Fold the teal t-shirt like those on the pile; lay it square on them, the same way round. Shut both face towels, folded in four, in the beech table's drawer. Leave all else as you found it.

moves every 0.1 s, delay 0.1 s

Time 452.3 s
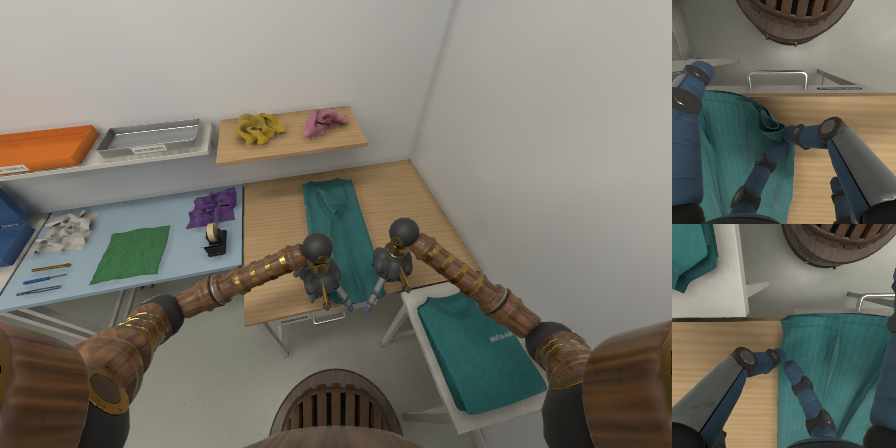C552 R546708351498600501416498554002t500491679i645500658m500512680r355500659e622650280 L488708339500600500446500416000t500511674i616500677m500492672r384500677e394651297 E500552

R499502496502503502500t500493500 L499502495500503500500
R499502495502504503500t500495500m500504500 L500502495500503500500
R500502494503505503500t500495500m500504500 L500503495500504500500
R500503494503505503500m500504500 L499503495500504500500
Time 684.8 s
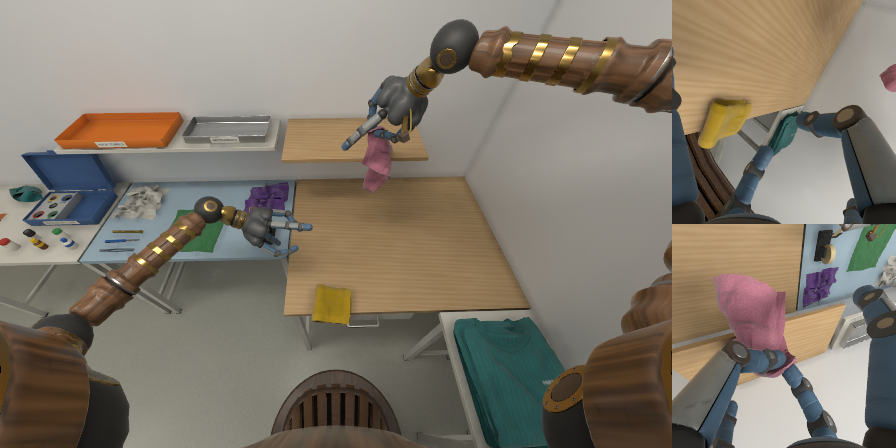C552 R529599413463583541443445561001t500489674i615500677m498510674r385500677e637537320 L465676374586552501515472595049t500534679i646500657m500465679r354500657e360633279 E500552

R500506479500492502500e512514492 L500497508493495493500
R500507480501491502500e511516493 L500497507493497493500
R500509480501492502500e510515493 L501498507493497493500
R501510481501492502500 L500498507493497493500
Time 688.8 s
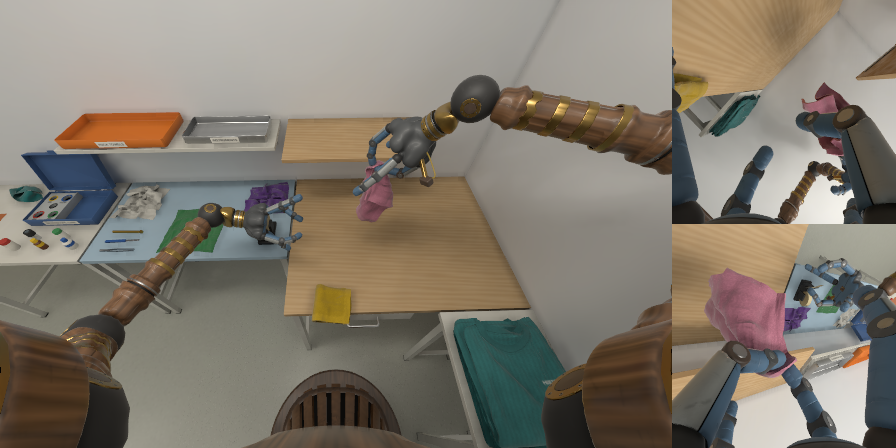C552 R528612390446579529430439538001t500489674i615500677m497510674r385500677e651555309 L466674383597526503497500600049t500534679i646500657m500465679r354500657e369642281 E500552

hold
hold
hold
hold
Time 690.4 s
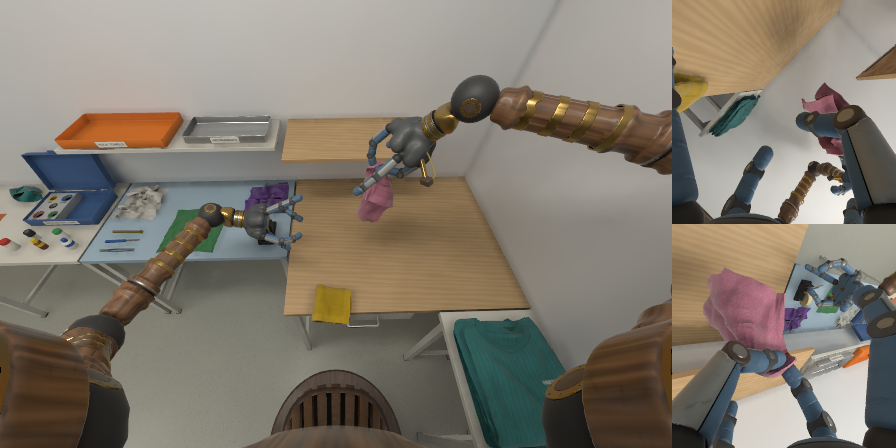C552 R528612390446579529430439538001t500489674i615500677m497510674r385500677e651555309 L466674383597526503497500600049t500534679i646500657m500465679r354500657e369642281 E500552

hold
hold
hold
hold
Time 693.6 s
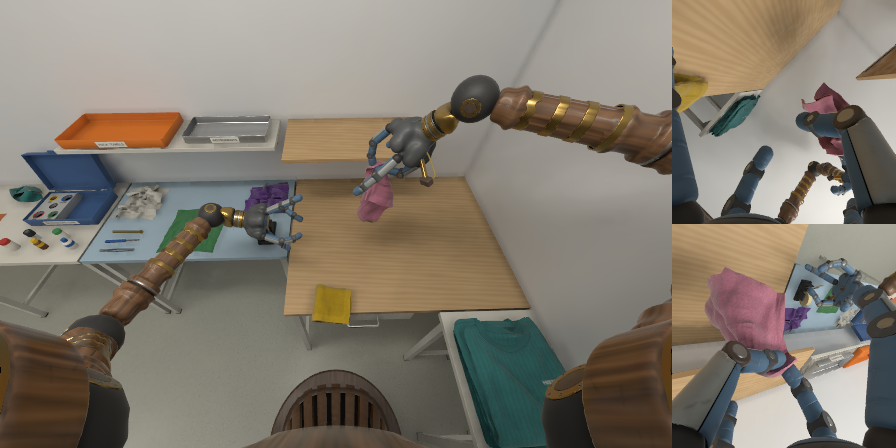C552 R528612390446579529430439538001t500489674i615500677m497510674r385500677e651555309 L466674383597526503497500600049t500534679i646500657m500465679r354500657e369642281 E500552

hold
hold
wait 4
R500499498501496500500
R500498498501493500500
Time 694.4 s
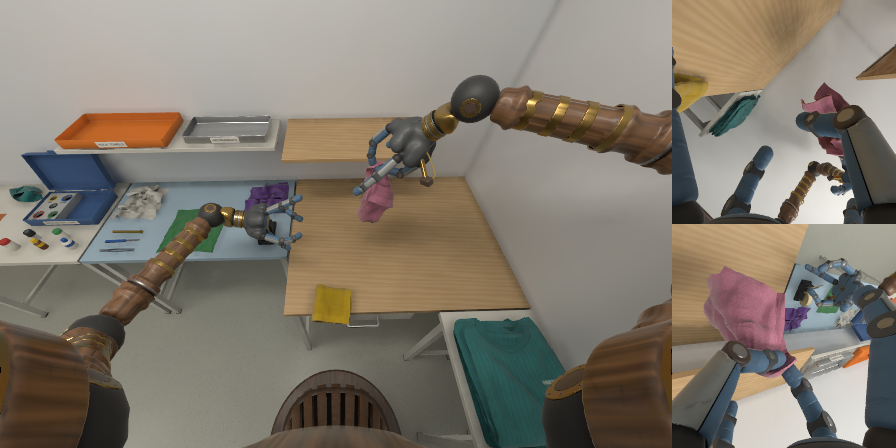C552 R528612390446579529430439538001t500489674i615500677m497510674r385500677e651555309 L466674383597526503497500600049t500534679i646500657m500465679r354500657e369642281 E500552

R500498498500493500500
R499498498500492500500e497507505
R500499499500492500500
R500499499500491500500
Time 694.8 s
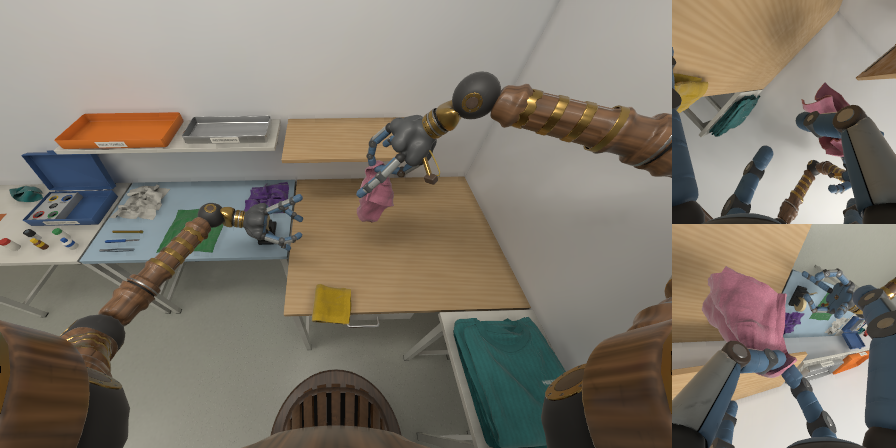C552 R528612390443579523427439529001t500489674i615500677m497510674r385500677e651558309 L466674383597526503497500600049t500534679i646500657m500465679r354500657e369642281 E500552

R500499498500491499500
R500498497500491499500
R499498497500490500500e494506508 Le501500504
R499498498500489500500
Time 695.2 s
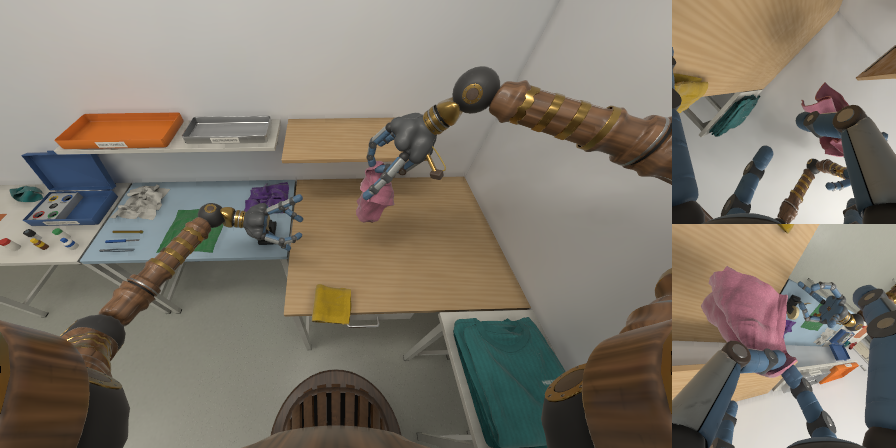C552 R528611389442580515423440519001t500489674i615500677m497510674r385500677e649562311 L466674383597526503497501600049t500534679i646500657m500465679r354500657e369642281 E500552

R500498498500489499500
R500499498500489499500
R499499498500489499500
R499498498500489500500
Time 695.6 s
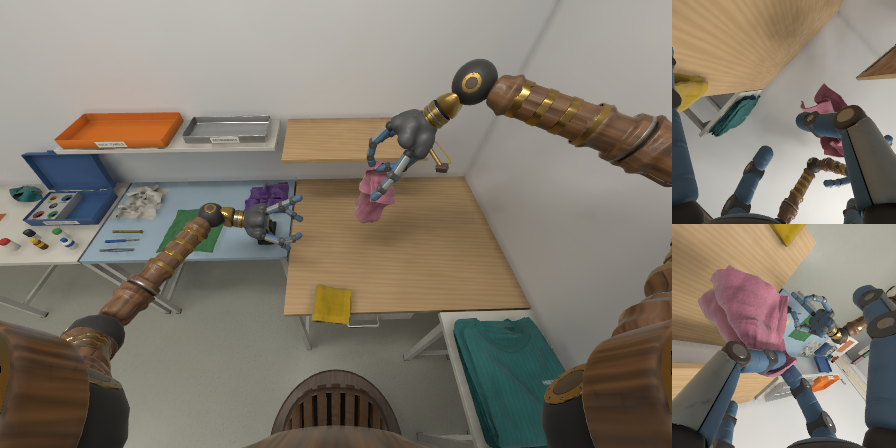C552 R528611389440580505420440506001t500489674i615500677m497510674r385500677e647564314 L466674383597526503497500600049t500534679i646500657m500465679r354500657e369642281 E500552

R500498498501489500500
R500499498501488499500e489503512
R499498498500488499500 Le504502503
R499498498500488499500
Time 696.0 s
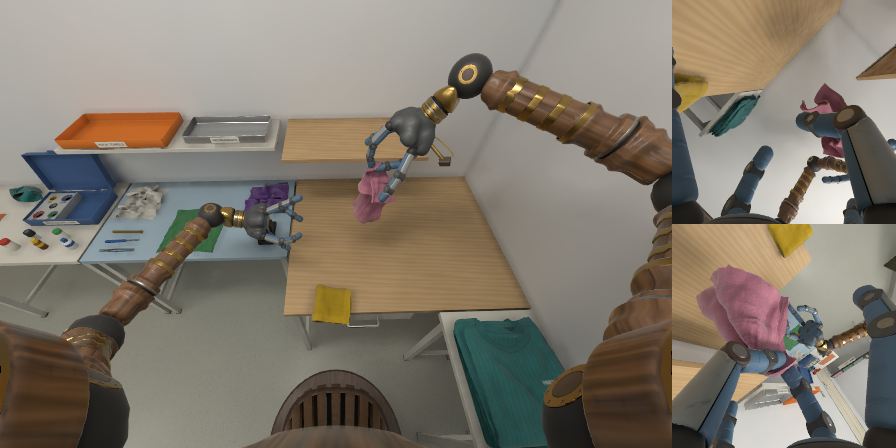C552 R528611388441580495420441491001t500489674i615500677m496510674r385500677e644567318 L466674383597526503497500600049t500534679i646500657m500465679r354500657e369642281 E500552

R499499498500488499500e487502513
R499498498500488499500 Le501499504
R499498497500488500500e487498513
R500499498500488500500
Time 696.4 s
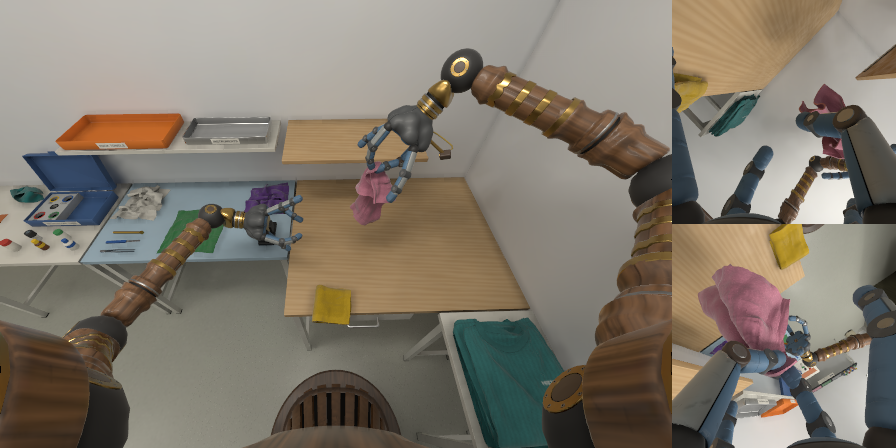C552 R527611387444581484422441477001t500489674i615500677m496510674r385500677e639568323 L466675383597526503497500600049t500534679i646500657m500465679r354500657e370643281 E500552

R500497498501489499500
R499498497500489499500
R499498498500489499500
R499499498500489499500
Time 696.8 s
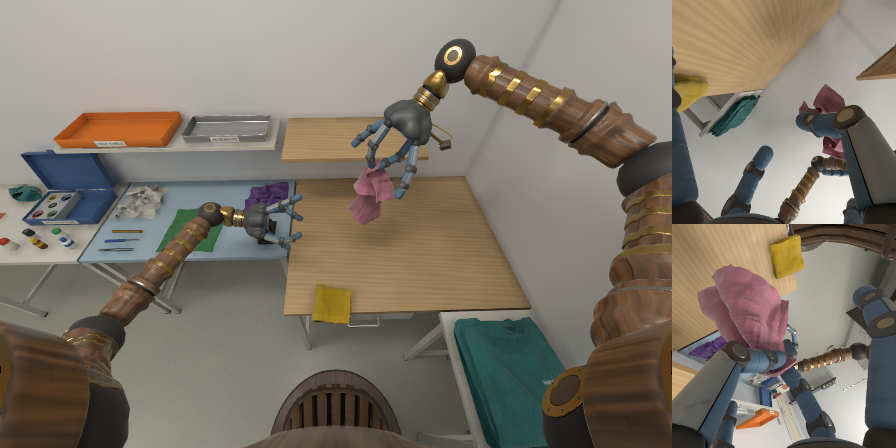C552 R528609386448581475427442463001t500489674i615500677m496510674r385500677e634566327 L466673383597526503497500600049t500534679i646500657m500465679r354500657e370642281 E500552

R499499498500489499500
R499499498500489499500
R500499498501490499500e487496510
R500498497501490500500
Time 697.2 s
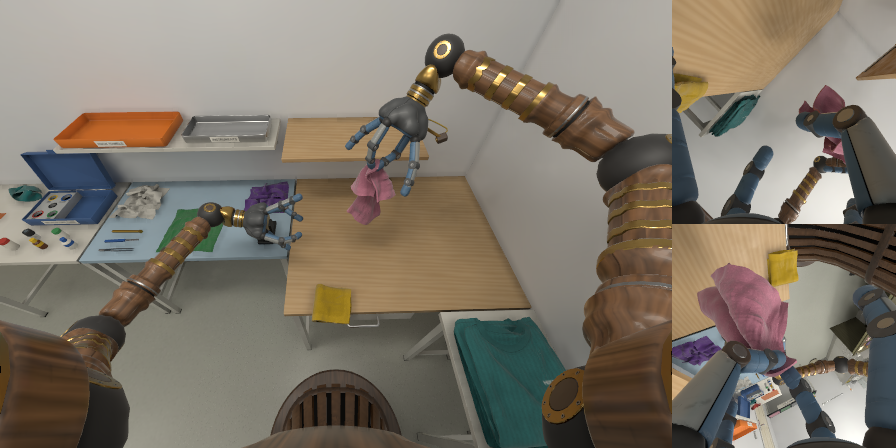C552 R527609386454582466434443451001t500489674i615500677m495510673r385500677e629566332 L466673383597526503497500600049t500534679i646500657m500465679r354500657e370642281 E500552

R500498497500491500500
R499498498500491499500
R499499498500491499500
R499499498500492500500
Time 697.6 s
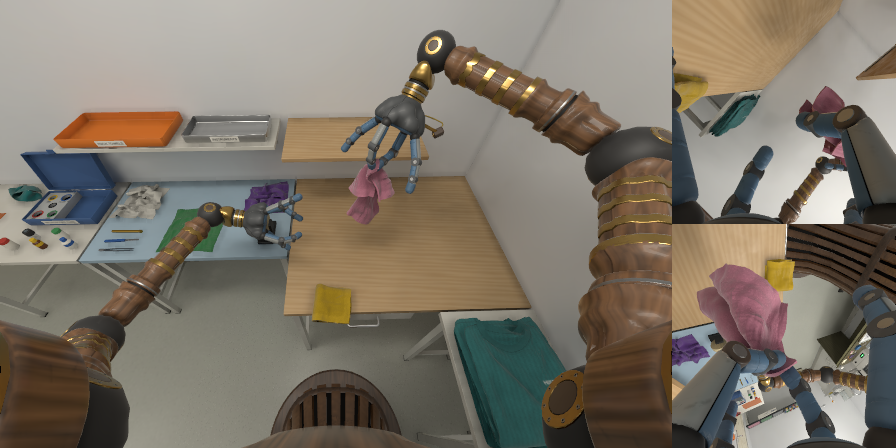C552 R527608385459582460442443442001t500490674i615500677m495510673r385500677e624565335 L466673383597526503497500600049t500534679i646500657m500465679r354500657e370642281 E500552

R500499498500493500500e489498507
R500498498500493499500
hold
R500500498
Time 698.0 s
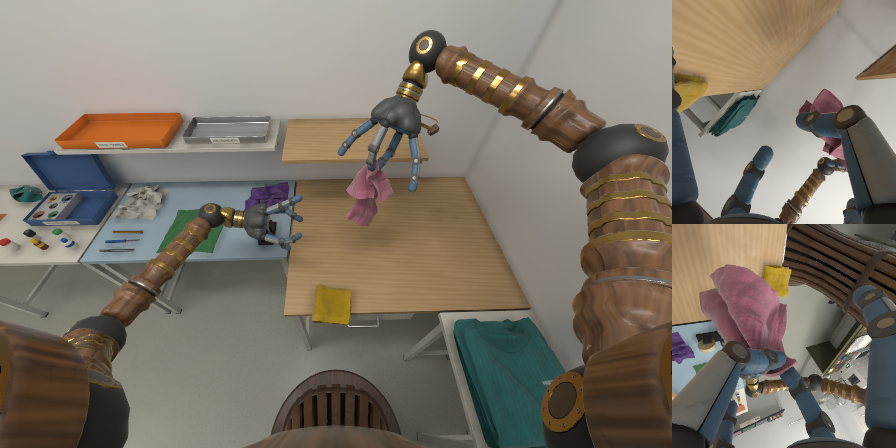C552 R527609385465582456448443436001t500490674i615500677m495510673r385500677e620565337 L466674383597526503497500600049t500534679i646500657m500465679r354500657e370643280 E500552

hold
hold
hold
hold
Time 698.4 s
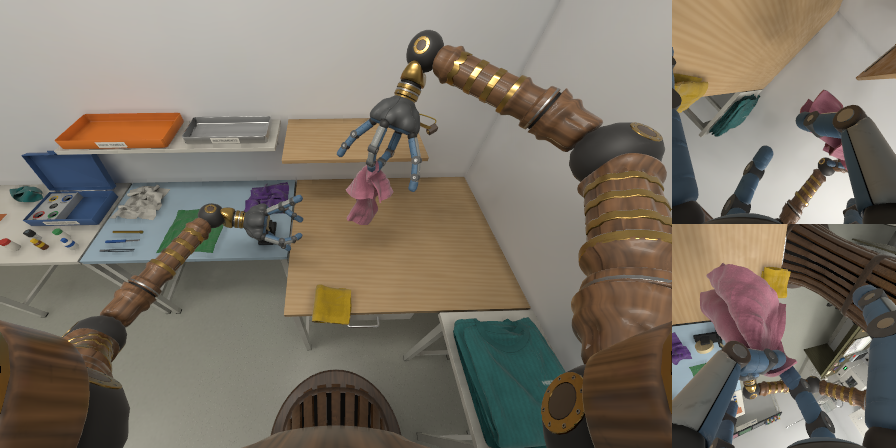C552 R527609384465583455449444435001t500490674i615500677m495510673r385500677e620565338 L466674383597526503497500600049t500534679i646500657m500465679r354500657e370643280 E500552

hold
hold
hold
hold
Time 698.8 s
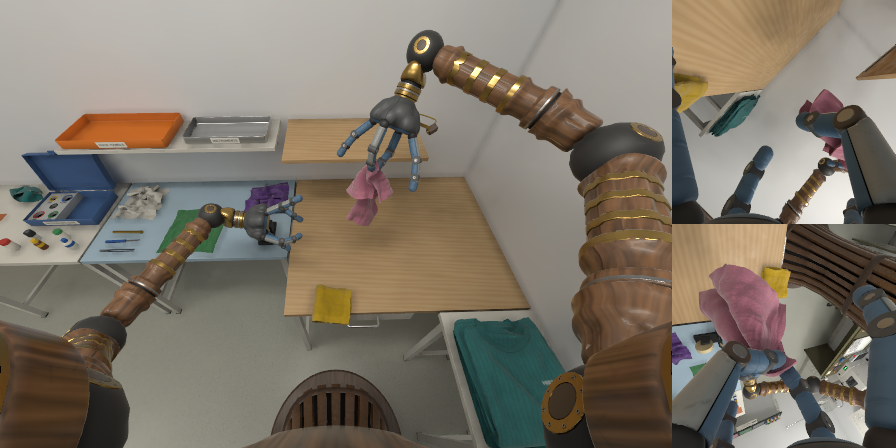C552 R527609384465583455449444435001t500490674i615500677m495510673r385500677e620565338 L466674383597526503497500600049t500534679i646500657m500465679r354500657e370643281 E500552

hold
hold
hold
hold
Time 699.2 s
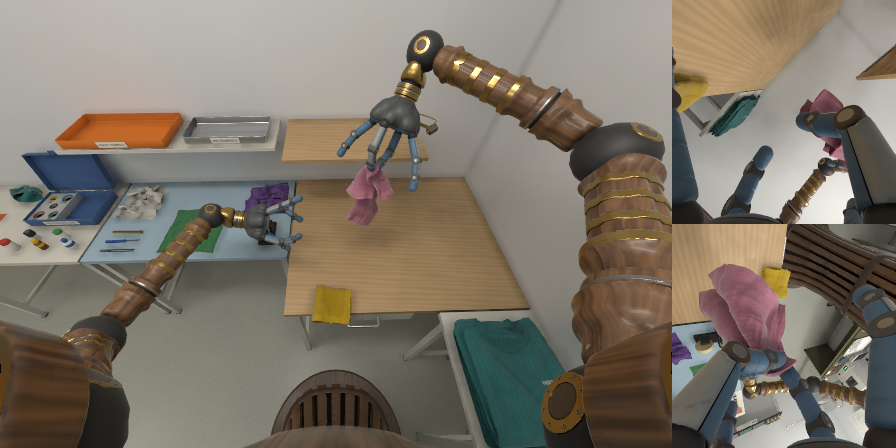C552 R527609384465583455449444435001t500490674i615500677m495510673r385500677e620565338 L466674383597526503497500600049t500534679i646500657m500465679r354500657e370643281 E500552

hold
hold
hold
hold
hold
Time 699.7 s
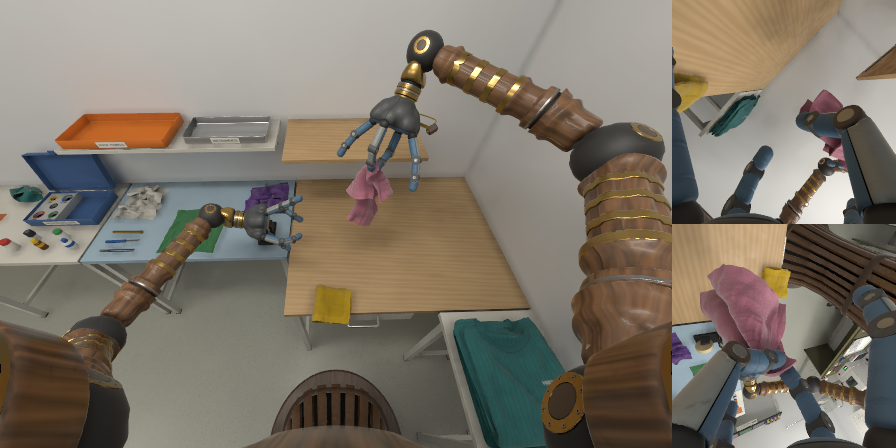C552 R527609384465583455449444435001t500490674i615500677m495510673r385500677e620565338 L466674383597526503497500600049t500534679i646500657m500465679r354500657e370643281 E500552

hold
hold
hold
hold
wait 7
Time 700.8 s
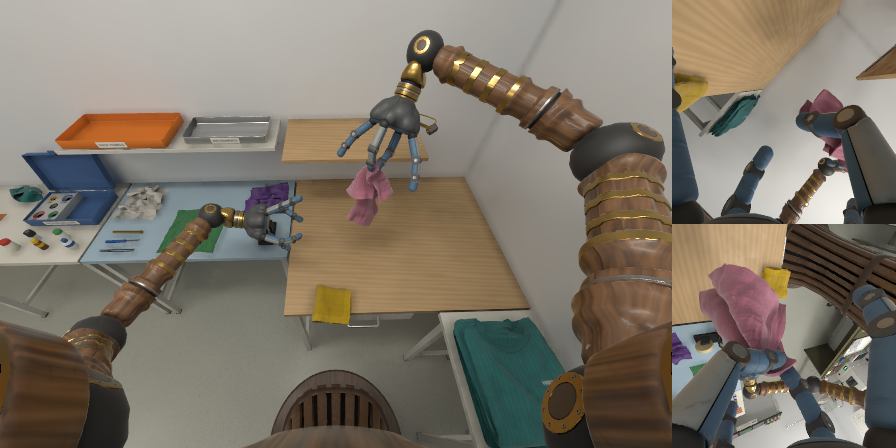C552 R527609384465583455449444435001t500490674i615500677m495510673r385500677e620565338 L466674383597526503497500600049t500534679i646500657m500465679r354500657e370643281 E500552

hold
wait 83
R501499497501498501500 L503499499500502499500
R501499495501496500500 L507498499500503498500
R501500494501496500500 L509498500500503498500
